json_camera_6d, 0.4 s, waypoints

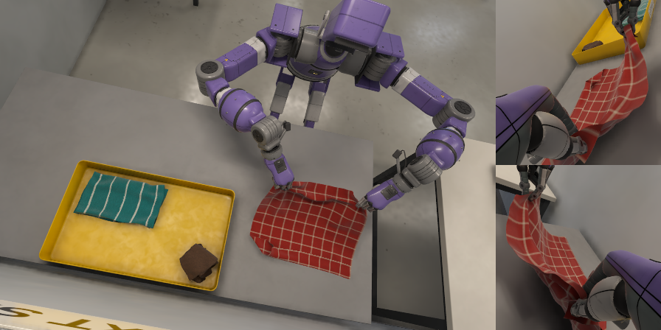R 108 58 994, -7 43 90, 52 78 -34, 0, tips 16 55 122, 16 69 125, 6 46 65, -10 43 56. L 391 128 1003, -20 41 89, 80 -46 39, 0, tips 16 -52 123, 15 -63 124, 7 -45 63, -10 -43 56. Base. Camera 1882, 12 -36 -93
{"right": {"position": [0.108, 0.058, 0.994], "rotation": [0.849, -0.449, 0.279, 0.524, 0.782, -0.337], "gripper": 0.000, "thumb": [0.016, 0.055, 0.122], "index": [0.016, 0.069, 0.125], "middle": [0.006, 0.046, 0.065], "ring": [-0.010, 0.043, 0.056]}, "left": {"position": [0.391, 0.128, 1.003], "rotation": [-0.568, -0.789, 0.234, 0.799, -0.460, 0.388], "gripper": 0.000, "thumb": [0.016, -0.052, 0.123], "index": [0.015, -0.063, 0.124], "middle": [0.007, -0.045, 0.063], "ring": [-0.010, -0.043, 0.056]}, "base": [0.000, 0.000, 0.000]}

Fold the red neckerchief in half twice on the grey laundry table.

{"right": {"position": [0.113, 0.086, 0.886], "rotation": [0.887, -0.378, 0.266, 0.463, 0.718, -0.520], "gripper": 0.001, "thumb": [0.018, 0.071, 0.113], "index": [0.019, 0.047, 0.118], "middle": [0.006, 0.045, 0.063], "ring": [-0.010, 0.043, 0.056]}, "left": {"position": [0.381, 0.141, 0.897], "rotation": [-0.681, -0.708, 0.189, 0.662, -0.485, 0.572], "gripper": 0.001, "thumb": [0.018, -0.071, 0.113], "index": [0.019, -0.044, 0.117], "middle": [0.007, -0.045, 0.063], "ring": [-0.010, -0.043, 0.056]}, "base": [0.000, 0.000, 0.000]}
